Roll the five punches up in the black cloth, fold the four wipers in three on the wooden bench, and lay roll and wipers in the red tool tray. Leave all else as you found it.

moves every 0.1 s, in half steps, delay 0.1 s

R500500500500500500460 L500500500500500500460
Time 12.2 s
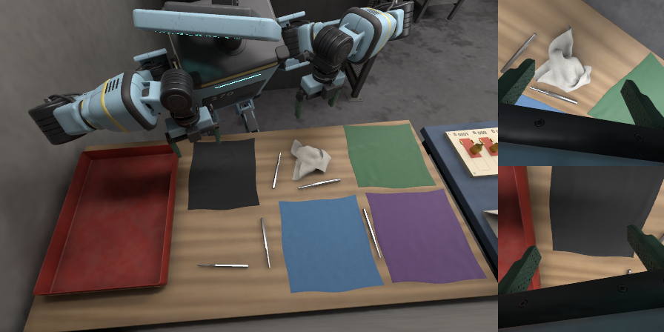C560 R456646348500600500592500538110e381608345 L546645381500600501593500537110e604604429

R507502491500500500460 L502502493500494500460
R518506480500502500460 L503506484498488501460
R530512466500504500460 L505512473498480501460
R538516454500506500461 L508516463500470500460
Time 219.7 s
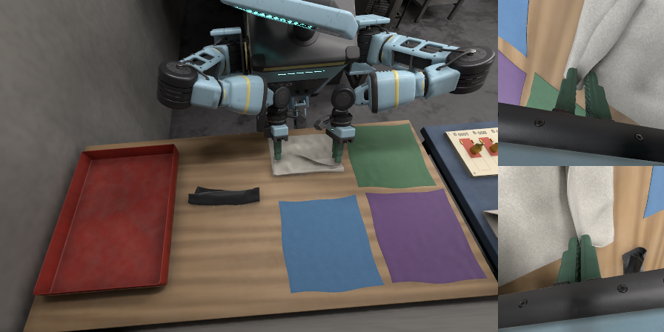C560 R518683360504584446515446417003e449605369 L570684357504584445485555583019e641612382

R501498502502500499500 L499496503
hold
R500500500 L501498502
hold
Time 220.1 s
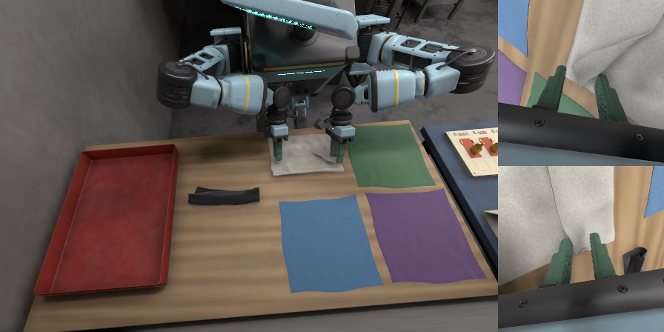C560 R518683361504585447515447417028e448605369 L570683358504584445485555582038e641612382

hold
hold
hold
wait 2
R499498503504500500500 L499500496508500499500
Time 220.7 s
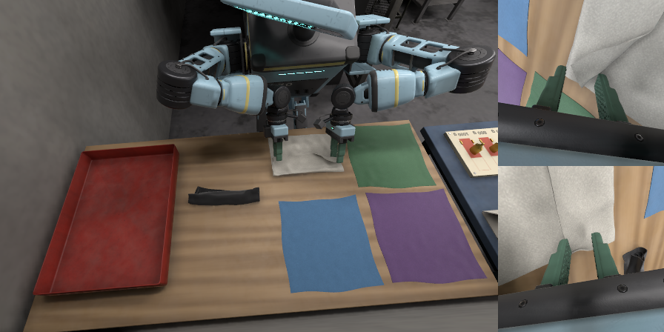C560 R518683361504585447515447417028e448605369 L570683358504584445485555582038e641612382

R498496507509500501500 L495498493517500500500
R498494507511502502500 L495500493522500502500
R498494507515502501500e490492508 L495502493527502503500
R499494509515502501500 L496506495530502502500
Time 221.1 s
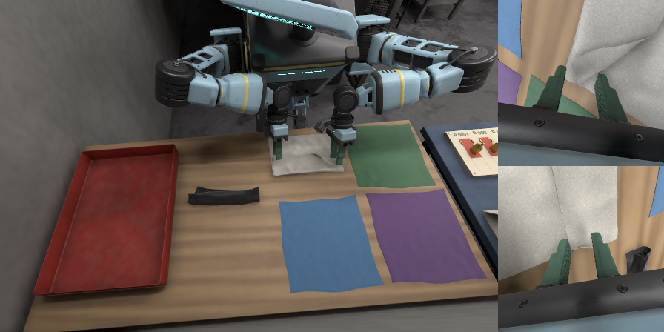C560 R517682362503588453515453413028e447604370 L569683357503590457485543589038e641612383

R498494511515502501500 L497510499530504502500
R497494514515502501500 L498510501530504502500e497506497
R497494516517502500500 L499510503530504502500
R498496518515502499500 L498508507528504500500
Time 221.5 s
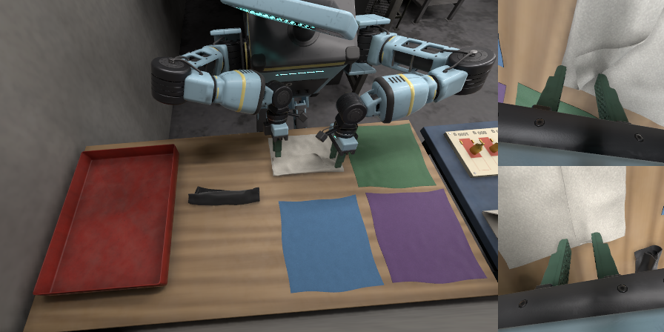C560 R517681365502593464514464408028e445603371 L569685356501598479487521597038e642613382

R498496518515502499500 L501510515526506501500
R497496520515502501500 L503506525520506501500
R497498520515502501500 L503504531513504500500
R497498520515502501500e495496504 L502502535506502500500
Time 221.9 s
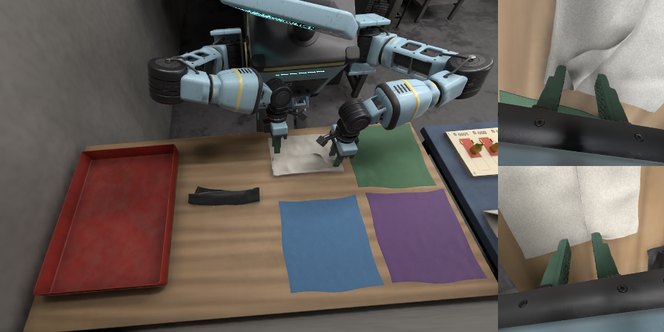C560 R516680369502597475512475404028e443604372 L569687360500600496491504600038e642616381

R496496518513502501500 L502502535504502500500
R496496518513502501500 L504500533504502500500
R496496518515502501500 L503500531
R496498518513502501500 L502502533
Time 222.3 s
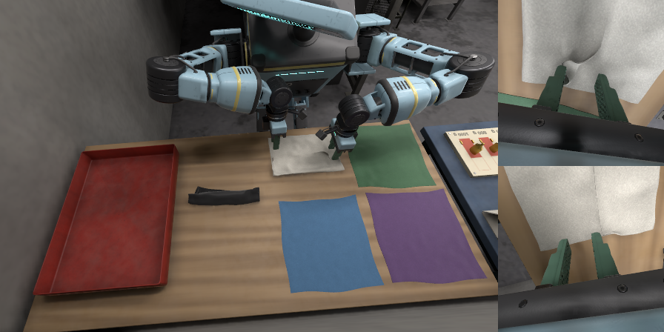C560 R516679373501599485511485402028e442603373 L570687368500600500493500600038e644616382

R496500518511502500500 L502500533e507490506
R497502520511502500500 L503496531
R496504518509502501500 L503492531
R495506517506502500500 L502488529
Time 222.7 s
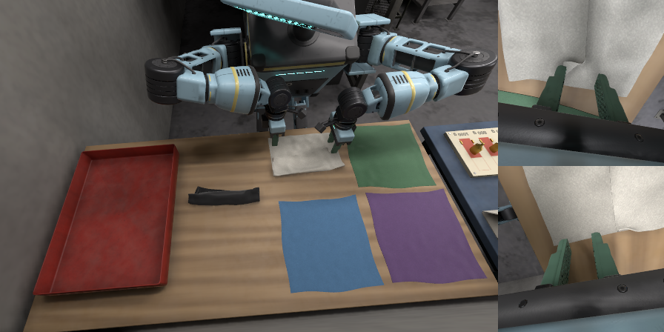C560 R515679377500600494510494401028e441605373 L570686375500600500493500600038e645615384

R498506518504502500500 L501484527
R498504518504502500500 L501482527
R497504516504500500500 L502486529
R497506514504500500500 L501492527
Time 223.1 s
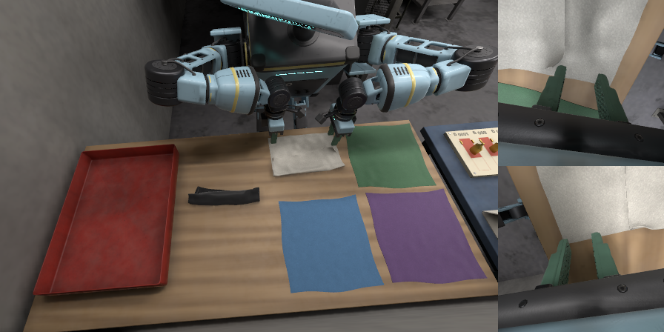C560 R514680381500600498508498400028e441605372 L571683381500600500493500600038e646613385

R497506514 L503496525
R497504510 L501496519
R500502506502502499500 L500498513
L500500506
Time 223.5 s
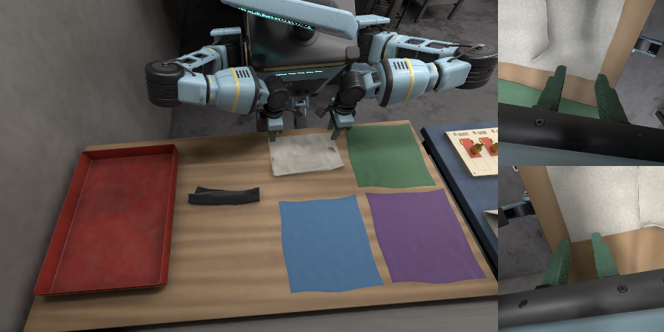C560 R514681384500600499508499400028e441606372 L571682386500600500493500600038e646612386

L499500503
R500500500
L500500500
L501500497500502500486
L500498494500508500500e501494502
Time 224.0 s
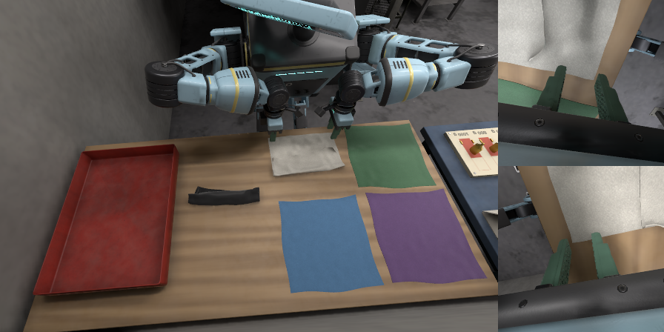C560 R514681384500600500507500400028e440606372 L571682387500600500493500600038e646612386

L499494485500516500500
L498490477500526500500
L499490473500532500500
L498490471500534500500
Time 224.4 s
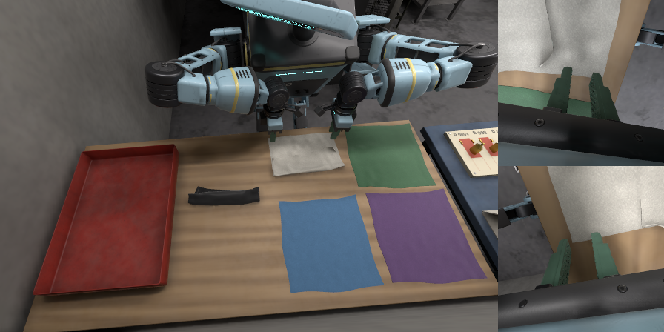C560 R514681384500600500507500400028e440606372 L571680383500600500508500600024e646611386

L498492471500536500500
L499496473500536500500
L499500473500536500500e494504496
L496504472497536499500
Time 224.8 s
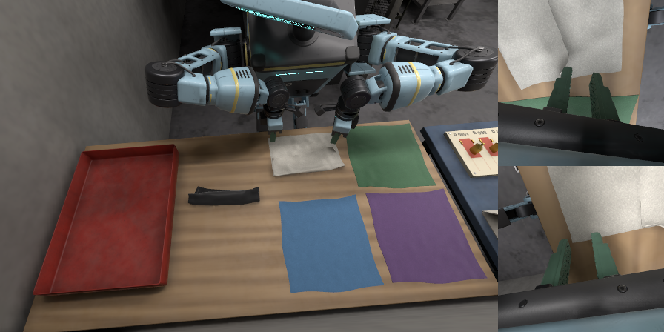C560 R514681384500600500507500400028e440606372 L570679377500600501534500594024e646613385

L497508474497534499500
L498518482500524500500
L500528489500514500500
L500528496500506500500
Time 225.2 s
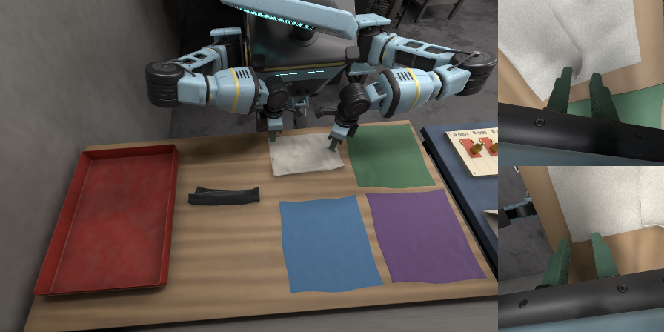C560 R514681384500600500507500400028e440606372 L570682372500600500554500584024e645615384

L499522498500502500500
hold
hold
L500500500
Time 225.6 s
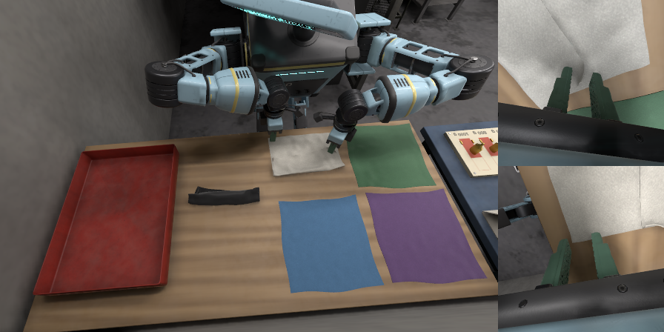C560 R514681384500600500508500400028e440606372 L570686371500600500555500583024e645618383

hold
L500500500500500500497
hold
L500500500500500500497
L500500500500500500497
hold
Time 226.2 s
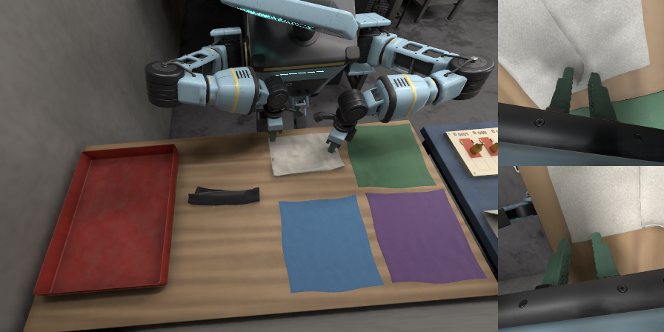C560 R514681384500600500507500400028e440606372 L570686371500600500555500583020e645618383

L500500500500500500497
hold
L500500500500500500497
hold
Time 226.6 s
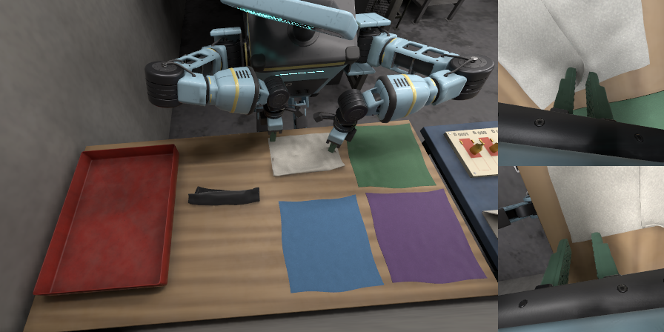C560 R514681384500600500507500400028e440606372 L570686371500600500555500583015e645618383

L500500500500500500497
hold
L500500500500500500497
hold
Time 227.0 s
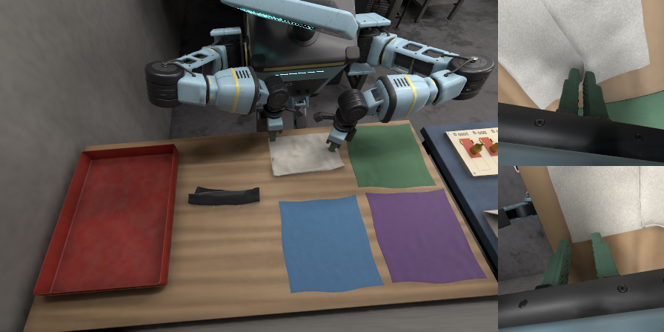C560 R514681384500600500507500400028e440606372 L570686371500600500555500583008e645618383

hold
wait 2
L501494497497500503500
L504486492493500505500
L507480489491500505500
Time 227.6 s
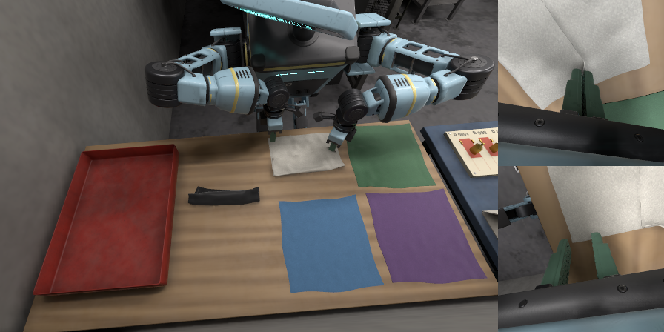C560 R514681384500600500507500400028e440606372 L570685371499600499555501583002e645618383

L506478487490502508500
L508478482486502509500
L509482478484500510500e525490523
L510492475483502511500e530502523
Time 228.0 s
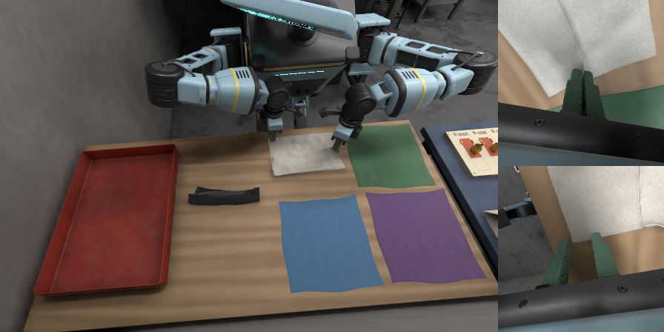C560 R514681384500600500507500400028e440606372 L571681368494599491556511582002e650617387

L509502478481502511500e532512522
L507512489481502513500
L503518501483502513500
L502522510484504510500
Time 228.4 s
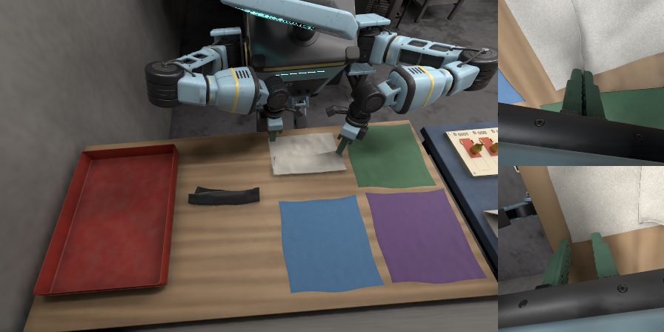C560 R514681384500600500507500400028e440606372 L573681364485596478555527579002e656619392

L500518511486504507500
L499512509489502506500
L498508507493502505500
L500506504497500503500
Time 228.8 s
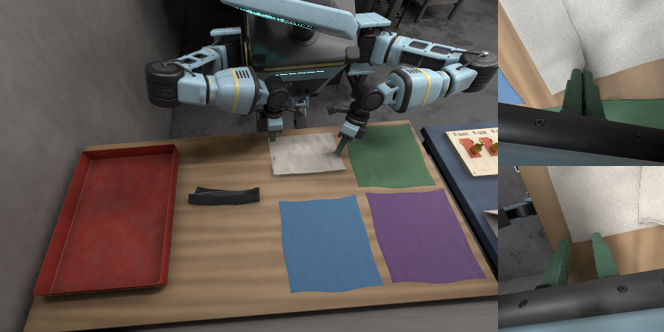C560 R514681384500600500507500400028e440606372 L573685366478592468555539574002e660623395

hold
L500500500
hold
L500500500500500500514
L502500499505500496500
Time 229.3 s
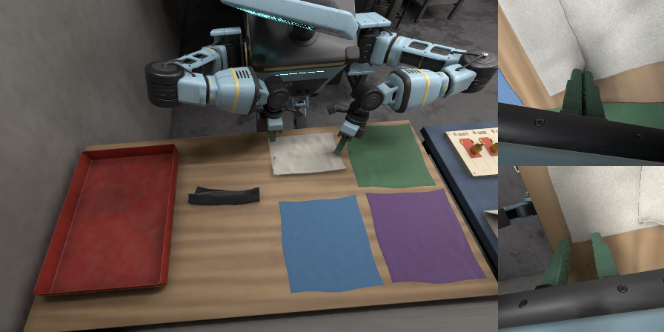C560 R514681384500600500507500400028e440606372 L573685366477591467554540574002e661624395

L502498499512498491500
L500496500517496487500
L501498502520496486500
L505502507524496483500
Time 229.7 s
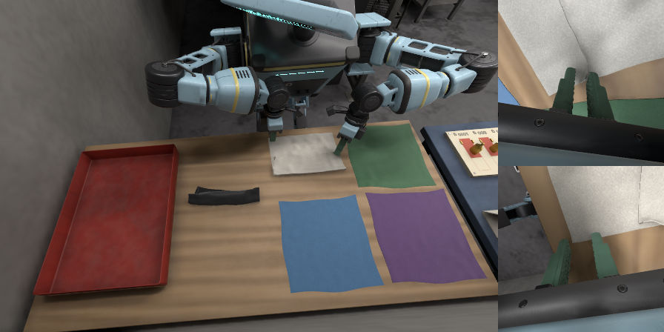C560 R514681384500600500508500400028e440606372 L573685367482595474555532577016e658622393

L505506509524496483500e470482477
L505508509522498485500
L507510508521498488500
L507512508516498490500
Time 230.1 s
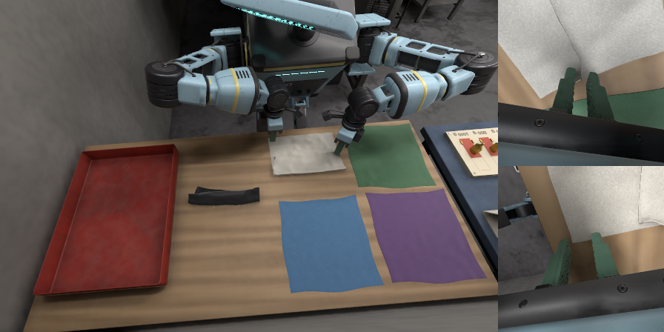C560 R514681384500600500508500400028e440607372 L574686368494599490556511582016e652619388

L505510507509500495500
L502508506505500496500
L503506503503500497500
hold
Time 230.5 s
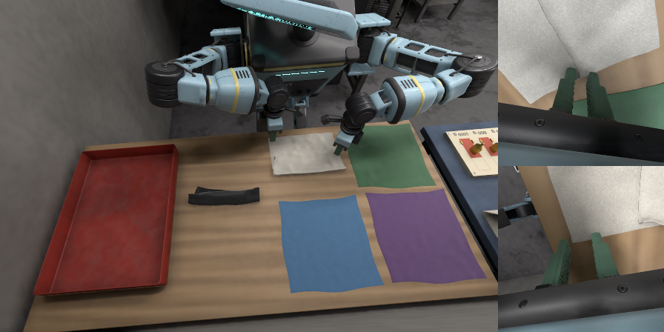C560 R514681384500600500508500400028e440606372 L575688370500600499555501583016e650620386

hold
hold
L500488500500498500500
L500476504500494500500
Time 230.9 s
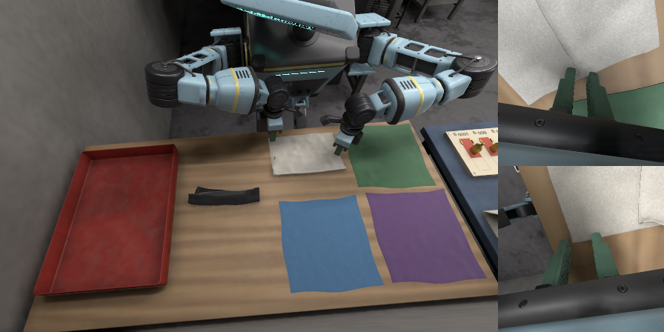C560 R514681384500600500507500400028e440607372 L575688370500600500555500583016e649620386

L498468511500486500500
L495470521501478502500
L493480528501470502500
L493490532500466500500e492478503
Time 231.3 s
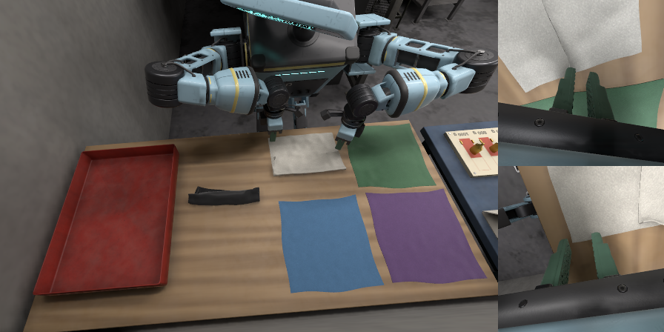C560 R514681384500600500507500400028e440607372 L575682373500600500544500590016e650617387

L493496532502466499500e494484500
L493496532500466500500e494488500
L492500535500466500500e496488500
L492504535500468500500
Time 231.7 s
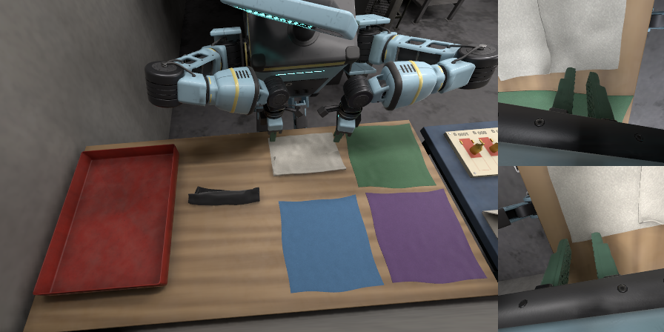C560 R514681384500600500507500400028e440606372 L573681380500600499519500598016e649613387

L492506531502470499500
L493508528501474502500
L496508523501480502500
L497506516500486500500
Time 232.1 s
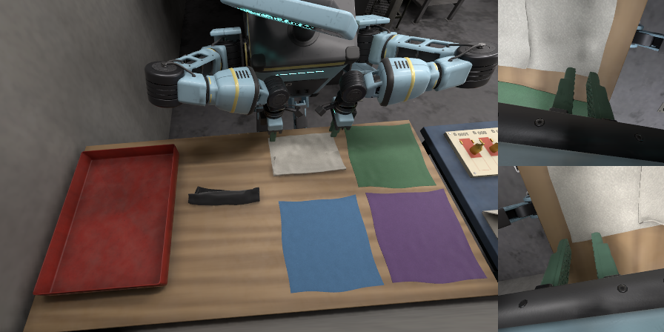C560 R514681384500600500508500400028e440606372 L572682387500600500498500600016e647612386

L499504509500492500500
hold
L500500500
hold
hold
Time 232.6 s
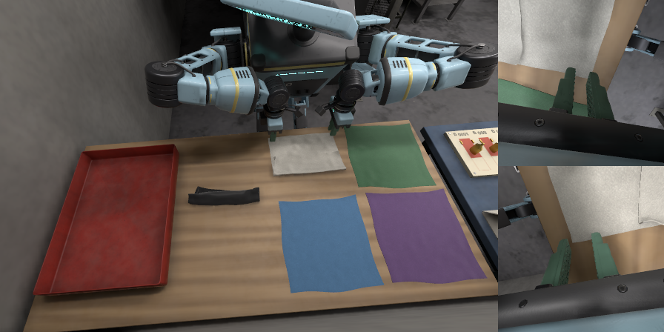C560 R514681384500600500507500400028e440606372 L571683389500600500492500600016e647612386

hold
R500506500 L500504500500500500513
R500512500 L500510500
R501516497 L500516500
R501520497 L501518497
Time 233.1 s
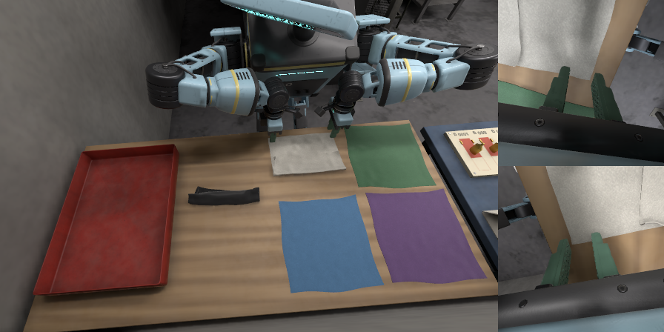C560 R514683384500600500508500400028e441607372 L571684389500600500492500600029e647612386

R501522497e509506495 L501518497
R502520499 L500518500
R501514497 L500514500
R499510498 L500510500
